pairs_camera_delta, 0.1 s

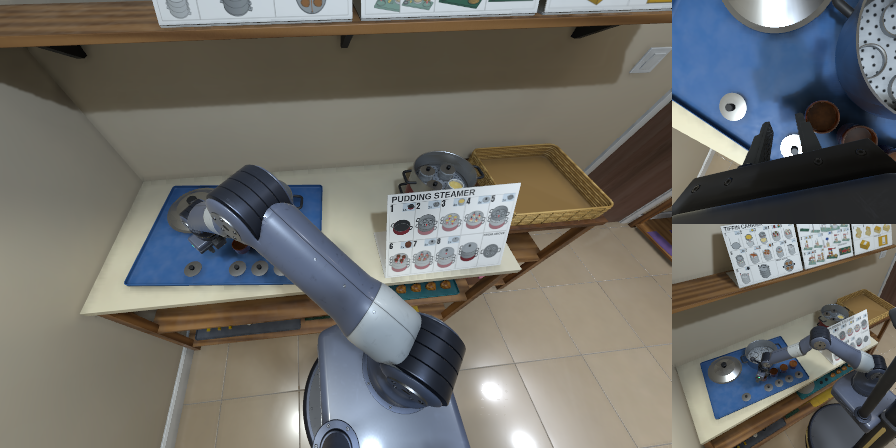R -395 69 829, -22 40 89, 64 -63 44, 34. Base. Head -6 54. Camera 1592, 0 -58 -81

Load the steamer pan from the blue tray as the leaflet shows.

position x=-48 y=+24 z=-3 rotation rx=+0.0 ry=-2.4 rz=-2.6 | base forward=+0 left=+0 turn_left=+0.0 | head pan=+0.1 tilt=+0.0
